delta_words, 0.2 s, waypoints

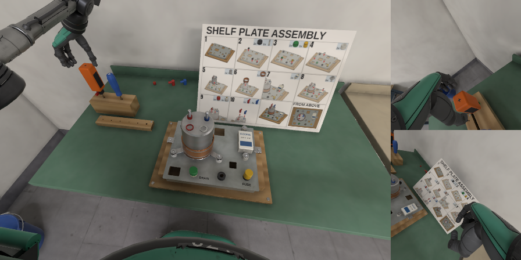R 384 147 272, 0 100 0, -21 0 98, 10, tips 18 29 107, 17 65 108, 6 44 74, -10 40 66, -22 39 59. L -418 318 576, 0 100 0, 99 0 -15, 70, tips 15 -4 124, 21 -89 125, 4 -90 125, -12 -90 122, -27 -88 109. Base. Head 8 48. Camera 558, -1 78 62, 100 1 0

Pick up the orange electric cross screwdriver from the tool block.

R right 0 open 1t500500500i500499500m500500499r500500500l501501499 L down 55 cw 1 close 1t500500500i500500500m500500500r500500500l499496499 B500500500
